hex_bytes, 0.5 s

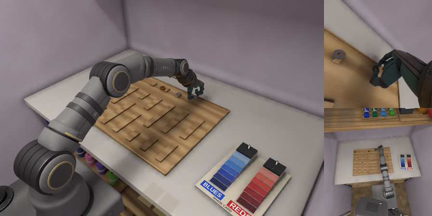R 123 614 849, 0 100 0, 82 0 57, 9, tips 14 23 91, 15 54 92, 5 37 56. Base. Camera 651, -2 62 79, 100 4 0

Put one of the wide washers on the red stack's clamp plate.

2BC7866BB7F880083DFFF800800800800800800800800800800800800
